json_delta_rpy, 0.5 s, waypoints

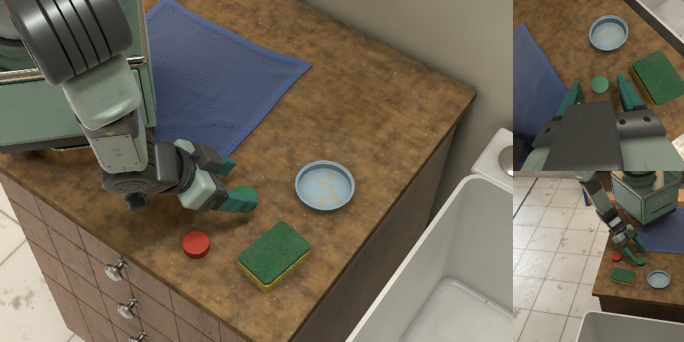R 210 234 57, -21 65 -73, 95 30 0, 66. Camera 930 167 1137, -56 8 -82, 15 99 -1

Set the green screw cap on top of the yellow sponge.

{"arm": {"position": {"x": -4.4, "y": 13.4, "z": -30.3}, "rotation": {"roll": -0.1, "pitch": 0.0, "yaw": 0.0}}}
